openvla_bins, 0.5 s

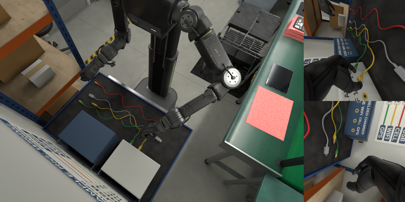R -369 -134 968, -82 12 56, -17 89 -43, 13, tips 13 22 105, 13 57 106, 5 37 63, -8 34 56, -18 33 50. L -26 189 872, -23 88 42, 94 32 -16, 16, tips 13 -20 104, 13 -60 105, 5 -37 61, -8 -34 54, -18 -32 49. Base. Camera 958, 3 -43 -90

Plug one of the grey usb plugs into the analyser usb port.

128 128 128 128 128 128 40 128 128 128 128 128 128 128 128 128 128 128 128 128 128 128 141 121 135 117 99 67 52 128 128 128 128 128 128 128 128 128 128 128 128 128 128 128 128 128 128
